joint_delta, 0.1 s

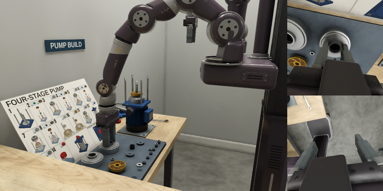R joints 25 -2 -3 134 0 51 -29, 287 -294 1156, 1 0 -100, 6 -100 0, 94. L joints 18 50 52 55 0 23 -15, 447 312 774, -1 -1 -100, 5 -100 0, 33. Torso joints 778. Base. Camera -24 996 1180, 41 -88 -26, -91 -42 0

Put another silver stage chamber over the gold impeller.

R500500500500500500500500 L500490502507500501500492
